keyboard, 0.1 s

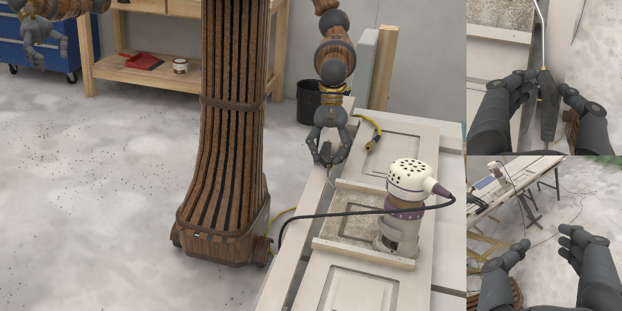R -497 492 1492, 53 52 -67, -83 17 -53, 46, tips 0 -32 145, 23 31 147, 0 31 147, -23 31 147. L 283 711 1342, 0 95 -32, -96 8 25, 41, tips 0 33 145, 23 -21 146, 0 -26 146, -23 -32 146. Camera 1611, 1 47 88, 100 -3 0

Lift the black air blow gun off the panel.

L> x1 index 0 1 0
